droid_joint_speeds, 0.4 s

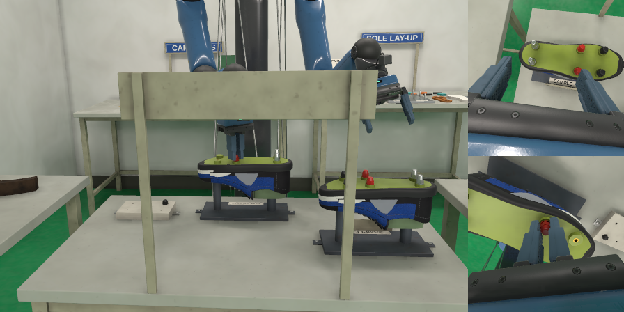R joints -25 27 75 0 -103 168, 549 4 969, 0 0 -100, 61 -80 0, 14. L joints 19 19 100 0 -79 160, 640 408 1085, 61 21 -77, 6 -97 -21, 94. Torso joints 800. Base. Camera 1803 151 1304, -96 -12 -26, -12 99 -2

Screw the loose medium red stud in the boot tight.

[0.00, 0.00, 0.00, 0.00, 0.00, 0.01, 0.73, 0.00, 0.00, 0.00, 0.00, 0.00, 0.00, 0.00, 0.000, 0.000, 0.000, 0.000]
